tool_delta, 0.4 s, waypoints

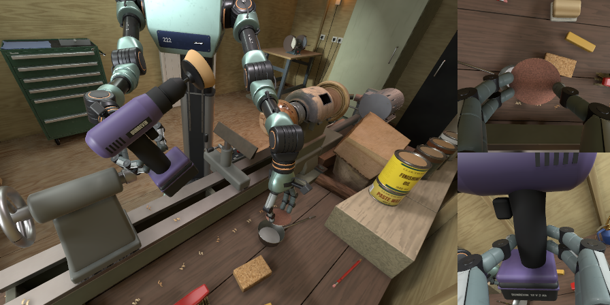R -138 261 325, 72 8 -69, -64 46 -61, 35, tips 0 -30 145, 12 23 147, -12 23 147. L 190 496 387, 10 97 -22, -76 -7 -65, 52, tips 0 34 145, 12 -35 147, -12 -35 147. Camera 1413, 5 59 80, 100 -8 0

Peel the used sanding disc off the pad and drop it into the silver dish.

R502498499500500501485t500529489i500475490m500474490 L491480533510505512485t500484497i500512498m500512498
